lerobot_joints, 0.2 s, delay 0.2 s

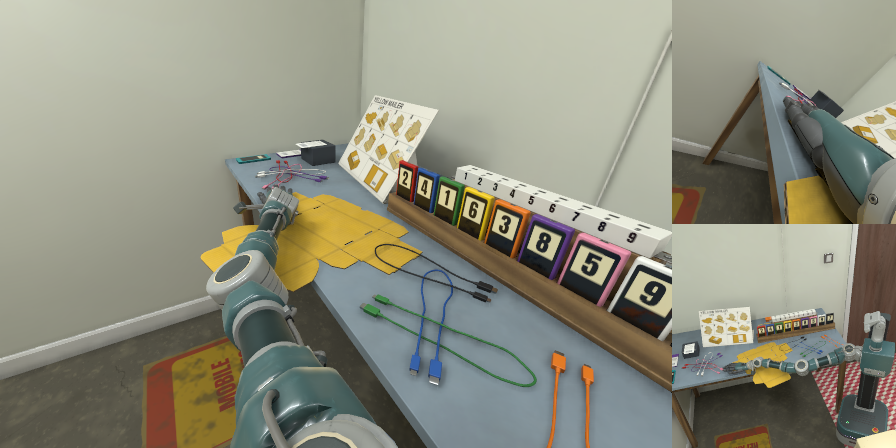R joints 69 53 86 34 -35 -30 -32, 346 -943 748, 18 -45 -88, 26 -84 48, 29, tips 55 104 75, 26 142 99, 4 154 101, -17 145 98, -40 123 85. Torso joints 440. Base. Head -84 28. Camera 62 -96 1189, 9 -88 -47, -99 -11 0
{"j1.pos": 68.8, "j2.pos": 53.5, "j3.pos": 85.9, "j4.pos": 34.3, "j5.pos": -34.7, "j6.pos": -29.9, "j7.pos": -32.1, "grip.pos": 30, "thumb_x.pos": 55.3, "thumb_y.pos": 103.8, "thumb_z.pos": 74.6, "index_x.pos": 26.5, "index_y.pos": 142.0, "index_z.pos": 99.1, "middle_x.pos": 4.2, "middle_y.pos": 153.8, "middle_z.pos": 101.1, "ring_x.pos": -17.2, "ring_y.pos": 144.6, "ring_z.pos": 97.9, "little_x.pos": -40.2, "little_y.pos": 122.6, "little_z.pos": 85.4, "t1.pos": 439.7, "forward.pos": 0.0, "left.pos": 0.0, "turn_left.pos": 0.0, "pan.pos": -83.9, "tilt.pos": 28.0}

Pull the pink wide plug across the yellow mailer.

{"j1.pos": 70.0, "j2.pos": 53.7, "j3.pos": 84.6, "j4.pos": 34.4, "j5.pos": -34.3, "j6.pos": -30.5, "j7.pos": -32.7, "grip.pos": 29, "thumb_x.pos": 55.3, "thumb_y.pos": 103.8, "thumb_z.pos": 74.6, "index_x.pos": 26.8, "index_y.pos": 144.5, "index_z.pos": 95.6, "middle_x.pos": 4.2, "middle_y.pos": 151.8, "middle_z.pos": 104.3, "ring_x.pos": -17.2, "ring_y.pos": 144.7, "ring_z.pos": 97.7, "little_x.pos": -40.3, "little_y.pos": 122.6, "little_z.pos": 85.4, "t1.pos": 439.6, "forward.pos": 0.2, "left.pos": -0.1, "turn_left.pos": 0.0, "pan.pos": -83.8, "tilt.pos": 28.0}
